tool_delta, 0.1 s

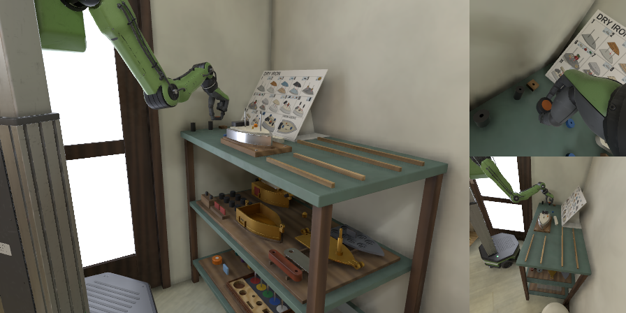R -78 180 1360, -7 99 8, 70 -1 72, 21, tips 15 23 124, 15 72 125, 6 45 63, -10 43 56. Base. Camera 1050, 0 26 97, 100 1 0

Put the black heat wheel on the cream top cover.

R519494459501500496485t501511498i501490498m500500500r500499500 B500500500
